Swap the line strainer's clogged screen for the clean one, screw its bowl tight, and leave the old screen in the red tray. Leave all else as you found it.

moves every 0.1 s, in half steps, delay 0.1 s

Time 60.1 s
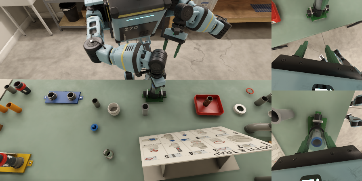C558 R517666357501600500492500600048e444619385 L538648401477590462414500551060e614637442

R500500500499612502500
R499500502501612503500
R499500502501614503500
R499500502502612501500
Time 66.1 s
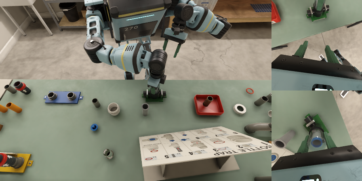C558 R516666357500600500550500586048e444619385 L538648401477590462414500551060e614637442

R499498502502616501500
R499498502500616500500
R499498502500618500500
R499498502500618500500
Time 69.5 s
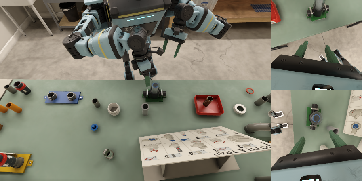C558 R498644358516596478533474409088e413612386 L538648401477590462414500551060e614637442

R432488509474484485500
R445490507481488489500
R465492505488492493500
R486498501495496497500
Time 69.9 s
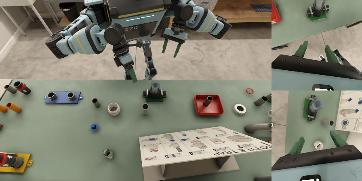C558 R486642359528589465538456419089e397615391 L537648401477590462414500551060e614637442

hold
hold
hold
hold
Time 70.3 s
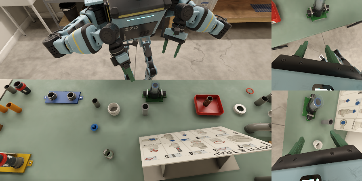C558 R484642359530588463539453420089e394616392 L538648401477590462414500551060e614637442

hold
hold
hold
hold
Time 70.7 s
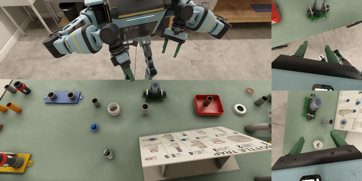C558 R484642359530588463539454420089e394616392 L538648401477590462414500551060e614637442

hold
hold
hold
hold
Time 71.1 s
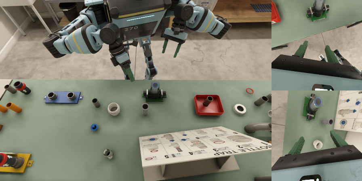C558 R484642359530588463539454420089e394616392 L538648401477590462414500551060e614637442

done
